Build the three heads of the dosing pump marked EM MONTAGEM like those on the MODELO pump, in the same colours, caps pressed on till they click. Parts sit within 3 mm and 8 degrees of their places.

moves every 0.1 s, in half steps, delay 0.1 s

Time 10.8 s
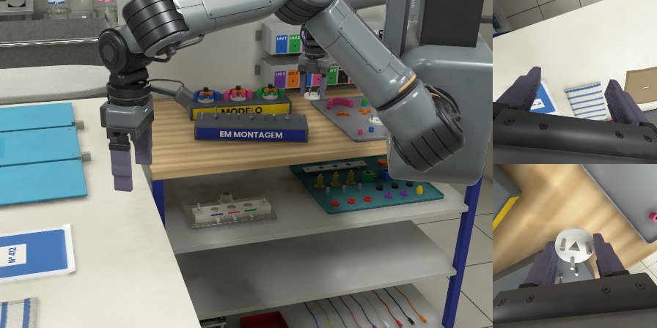C525 R548667740500600500593500464053e613575713 L452620494500600500483500401094e521548528

R398496474500514502500e421512512
R405498477500514502500e415490499
R403500475500514500500e408478488
R397498475500514500500e398478481
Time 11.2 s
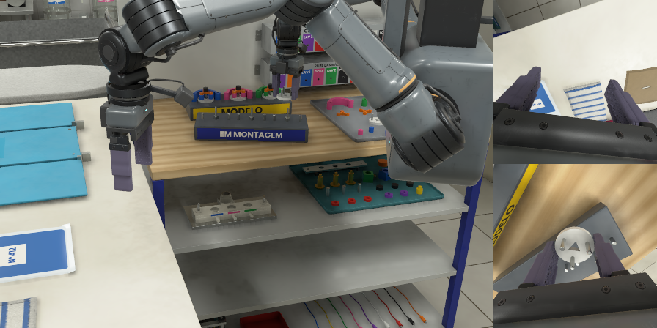C525 R527666735500600500588500453053e594573714 L452620494500600500483500401094e521547528

R394500474500514502500
R394500472500516502500
R396500471500516500500
R394500474500516500500
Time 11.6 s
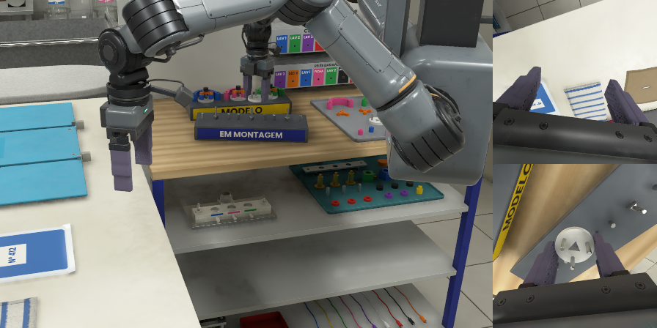C525 R503666729501600500582500443053e571571707 L452620494500600500483500401094e521547528

R394500474500514502500
R398500474500512502500
R416500478500508502500
R440500484500504500500
